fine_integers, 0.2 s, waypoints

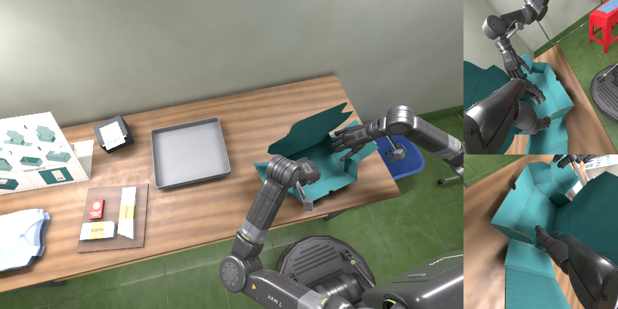R 493 -157 65, 16 -26 -95, 24 95 -22, 0, tips 64 96 79, 23 81 105, 4 84 112, -14 78 106, -31 69 91. L 412 110 132, 1 0 -100, -8 100 0, 34, tips 15 -21 125, 24 -71 126, 6 -70 125, -10 -41 66, -21 -39 59. Base. Camera 245 412 910, 41 -14 -90, -36 -93 -3
49307,-15657,6494,3208,29127,-3651,0,6434,9574,7945,2341,8068,10510,436,8375,11158,-1371,7841,10573,-3142,6902,9128,41197,11019,13156,-1183,31290,-41,3423,1504,-2142,12467,2359,-7089,12564,598,-7041,12539,-951,-4059,6559,-2084,-3949,5934,0,0,0

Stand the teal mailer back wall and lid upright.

49422,-15648,6182,3214,29172,-3821,0,6415,9583,8009,2338,8073,10504,470,8432,11125,-1372,7827,10568,-3144,6890,9124,40454,12354,11857,-1166,31367,-5,2857,1504,-2342,12467,2360,-6832,12483,598,-6941,12539,-951,-4059,6659,-2084,-3849,5934,-2,-2,0
